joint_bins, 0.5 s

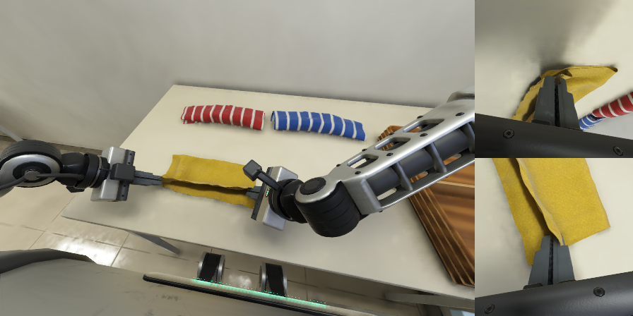R joints 101 22 -125 142 -151 60 60, 300 1 31, 41 44 -80, 91 -23 35, 2. L joints 102 107 -125 142 -99 43 -54, 296 258 33, 39 -47 -79, 92 17 35, 2. Torso joints 334. Base. Head 9 51. Camera 115 11 401, 62 9 -78, 15 -99 0

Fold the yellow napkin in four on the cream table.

121 129 127 129 121 132 128 0 126 129 124 127 127 123 124 0 127 128 128 128 128 128
